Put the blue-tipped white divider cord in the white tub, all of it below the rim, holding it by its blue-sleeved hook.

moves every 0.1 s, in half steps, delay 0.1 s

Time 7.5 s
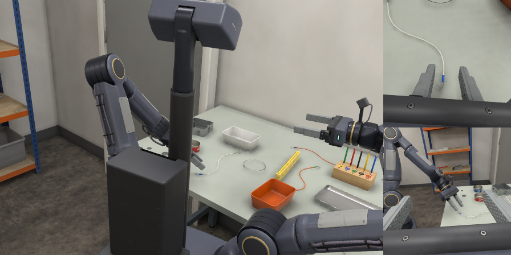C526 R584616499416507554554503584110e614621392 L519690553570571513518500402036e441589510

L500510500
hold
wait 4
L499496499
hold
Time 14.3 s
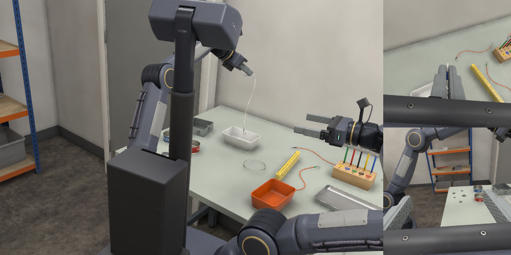C526 R584615499416507554554503584110e614621392 L565613610574560531539500408003e480598529

L511498509
L503498503
hold
hold
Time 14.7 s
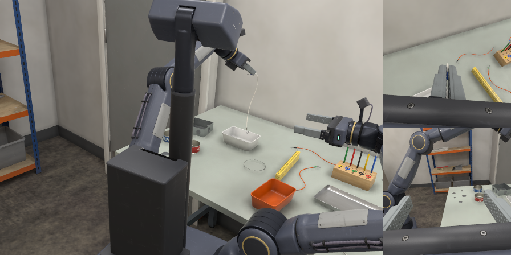C526 R584615498416507553554503584110e614621392 L567613612574560531539500408003e482600530

hold
hold
hold
L496498498
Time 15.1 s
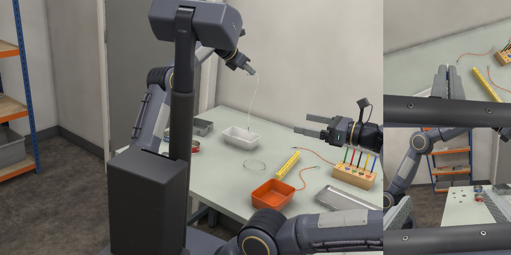C526 R584615499416507553554503584110e614621392 L567613612574560531539500408003e482600530

hold
hold
hold
hold
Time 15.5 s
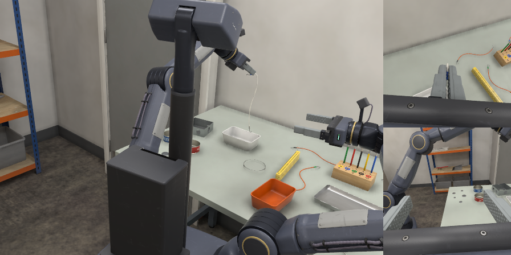C526 R584615499416507553554503584110e614621392 L567613612574560531539500408003e482600530

hold
hold
hold
hold
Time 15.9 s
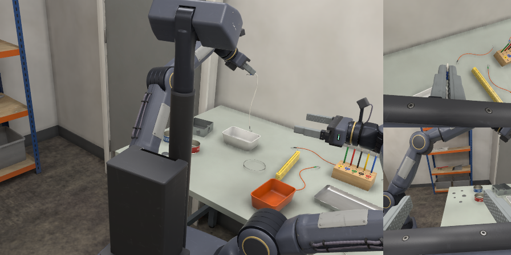C526 R584615499416507553554503584110e614621392 L567613612574560531539500408003e482600530

hold
hold
hold
L497510497
L496526498
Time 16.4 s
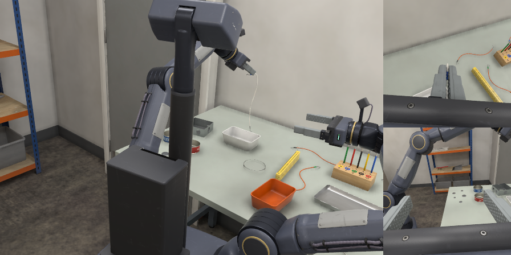C526 R584615499416507553554503584110e614621392 L567613612574560531539500408003e482600530

L496548498
L493564501
L484574504
L471576510
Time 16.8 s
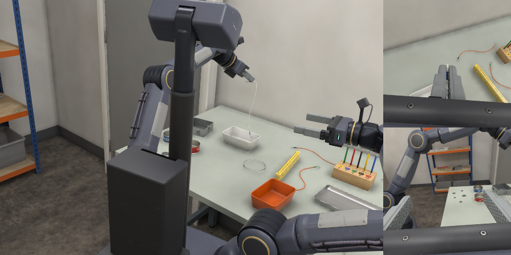C526 R584615498416507553554503584110e614621392 L566625612574560531539500408003e478598529

L460570515
L454568521
L459568526
L473570530499500501500
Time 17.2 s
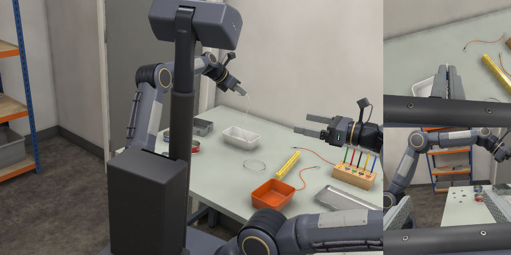C526 R584615499416507553554503584110e614621392 L558640616574559531539500408003e472600533

L492574529497500506500
L510574526497500511500
L526574514495500515500
L535574500494500517500
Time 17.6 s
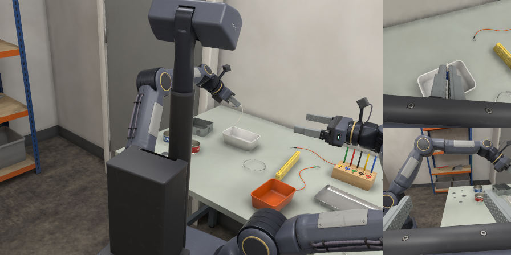C526 R584615499416507554554503584110e614621392 L558656622571564530538500408003e477607539

L539572489492500515500
L535570485494498517500
L532574479494498517500
L528572477494500517500
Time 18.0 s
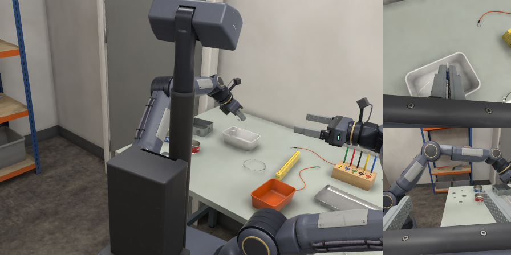C526 R584615499416507554554503584110e614621392 L566671620562574526539500408003e488612540

L520576487492500515500
L513576499494500514500
L505566509495500510500
L501548510
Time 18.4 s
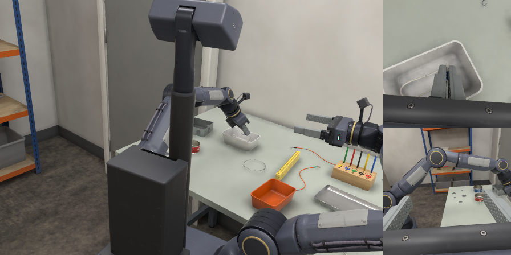C526 R584616499416507554554503584110e614621392 L571688618554581522539500408003e496621543

L498534510
L498520507
hold
L497500500
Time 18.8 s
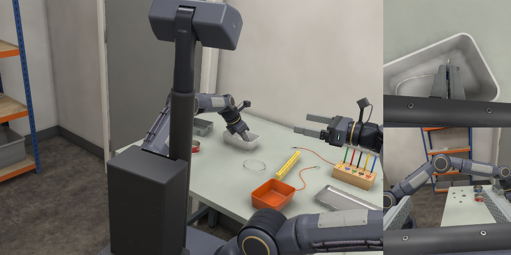C526 R584615499416507554554503584110e614621392 L571694620553582522539500408003e497624545

hold
hold
L499498499
hold
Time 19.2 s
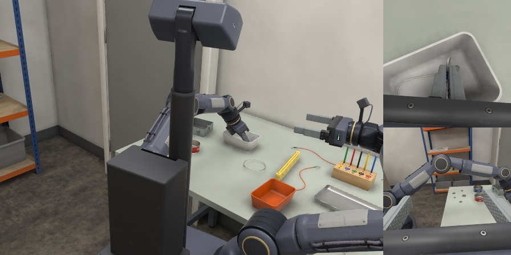C526 R584615498416507553554503584110e614621392 L571694620553582522539500408003e497624545

hold
hold
hold
hold
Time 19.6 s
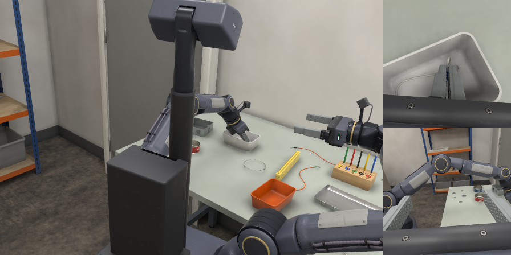C526 R584615499416507553554503584110e614621392 L571694620553582522539500408003e497624545

hold
hold
hold
hold
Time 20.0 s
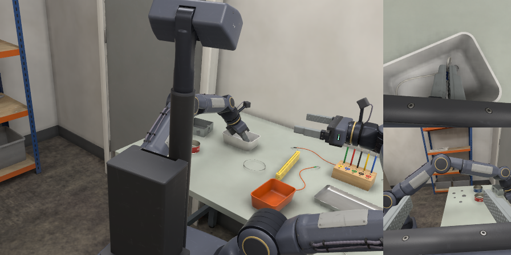C526 R584615499416507553554503584110e614621392 L571694620553582522539500408003e497624545

hold
L499498499500500500519
hold
hold
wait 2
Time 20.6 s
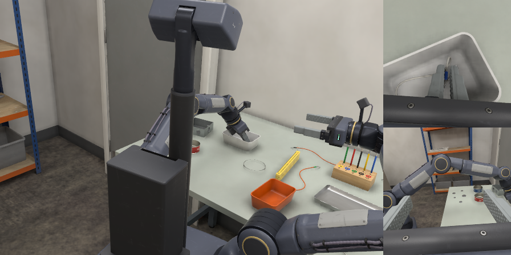C526 R584615499416507553554503584110e614621392 L571694620553582522539500408022e497624545

hold
L496494498
L493480498
L490462495501500499506
